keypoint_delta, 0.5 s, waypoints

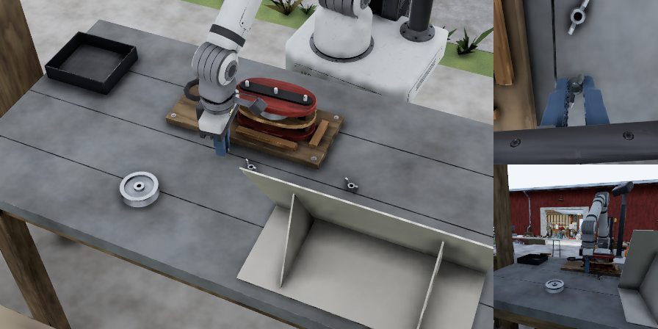R -89 1067 1039, 0 100 1, -32 1 -95, 14. Base. Camera 1932, -3 73 68, 100 4 0

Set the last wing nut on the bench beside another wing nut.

R501532501498501491499500506 B500500500
